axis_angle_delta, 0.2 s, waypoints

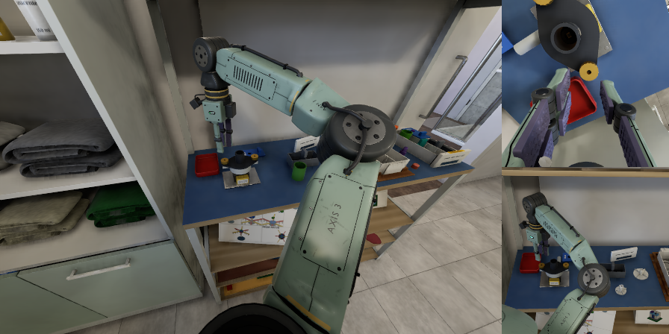R 724 106 156, 0 0 -100, -97 26 0, 32. Camera 242 2 451, 78 2 -63, 3 -100 0

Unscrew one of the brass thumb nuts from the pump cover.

position: -0.4 0.0 -1.8; rotation: 0.00 0.00 -1.00 3.5
